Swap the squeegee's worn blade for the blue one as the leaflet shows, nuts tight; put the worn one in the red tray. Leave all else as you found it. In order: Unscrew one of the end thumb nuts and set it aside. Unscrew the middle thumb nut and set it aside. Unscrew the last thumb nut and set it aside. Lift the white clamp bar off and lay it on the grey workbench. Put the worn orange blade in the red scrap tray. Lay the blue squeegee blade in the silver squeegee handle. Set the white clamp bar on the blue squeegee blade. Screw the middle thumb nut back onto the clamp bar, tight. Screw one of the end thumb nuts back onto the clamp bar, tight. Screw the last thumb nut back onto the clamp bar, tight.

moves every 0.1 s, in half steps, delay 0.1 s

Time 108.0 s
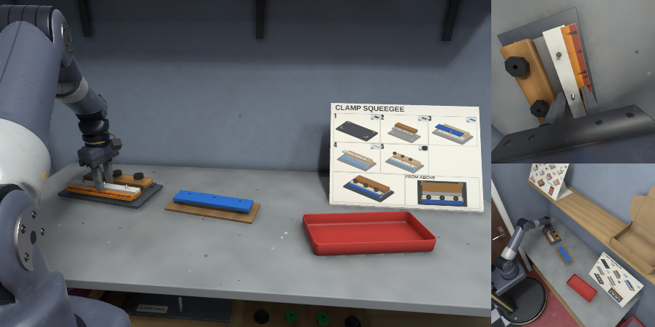C522 R394604459501600499475500403030e412500390

hold
hold
hold
R502486498
R500474498500500502500
R500462498
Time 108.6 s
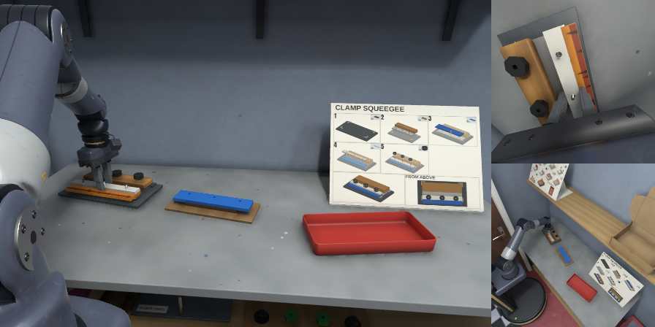C522 R394603459501600500475500403026e412500390

R500462494
R493464470
R485470441
R478482415
R476500403
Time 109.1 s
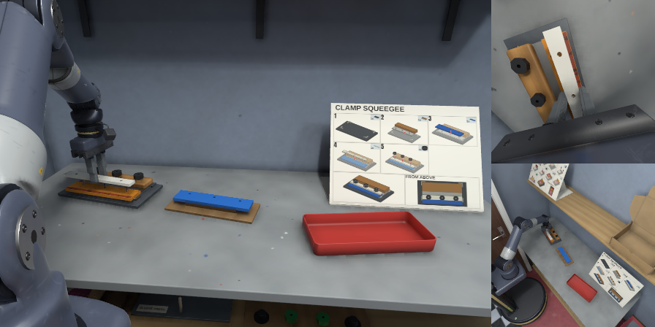C522 R392595453500600500475500403026e411491384

R482532423
R488558451
R495568476
R500556492
R502538498
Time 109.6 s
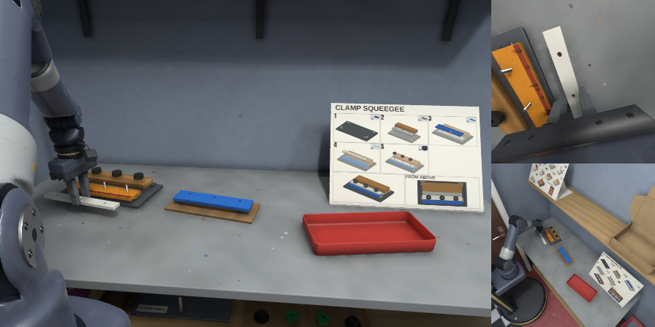C522 R388605436500600500475500403026e408487379

R502522498
R502510498
R502506498500500500511
hold
hold
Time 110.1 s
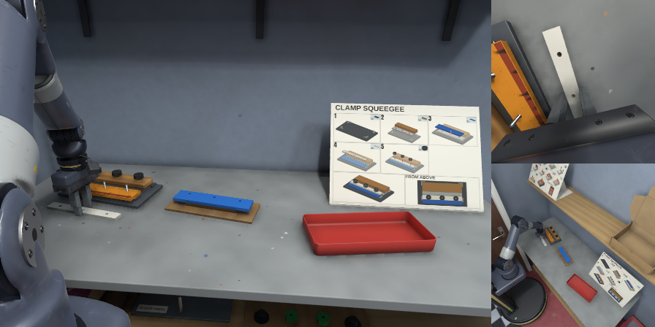C522 R388611436500600500475500403029e407491382

hold
hold
hold
R500478498
R500456498
R502432498
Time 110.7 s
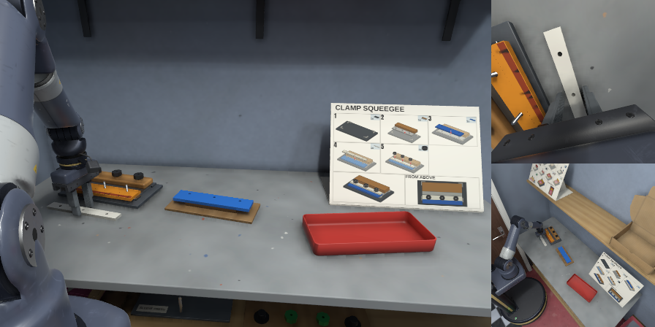C522 R388609436500600500475500403037e407490381

R504422504500500500521
R511432533
R519454565500502500500
R526480583
R524500581
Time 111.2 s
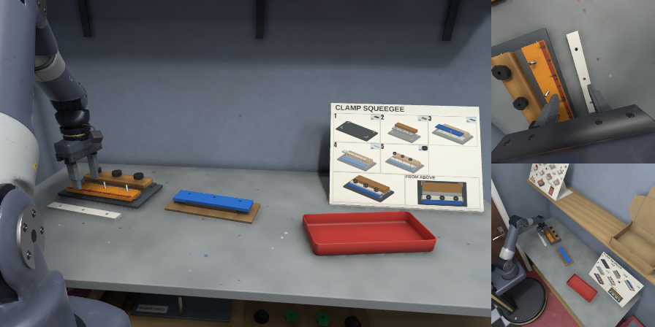C522 R390593446500600500474500403058e410485378

R517516557
R509524528
R504518508
hold
hold
